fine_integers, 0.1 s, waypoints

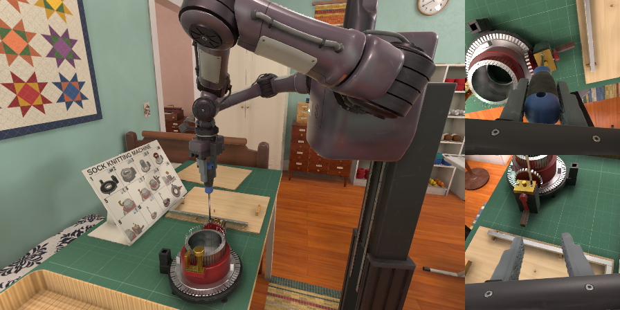R 492 -218 224, -13 76 -64, 99 17 0, 44. L 433 -9 266, 0 0 -100, -47 -88 0, 33. Base. Camera 284 657 560, 11 -94 -32, -99 -11 0
49221,-21820,22361,-15320,-18203,-7174,4404,43343,-894,26644,30435,-7666,-27,3282,0,0,0

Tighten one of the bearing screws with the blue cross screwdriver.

49223,-21738,22326,-15267,-18325,-7112,4404,43368,-888,26569,31205,-3320,-44,0,-3,60,-2
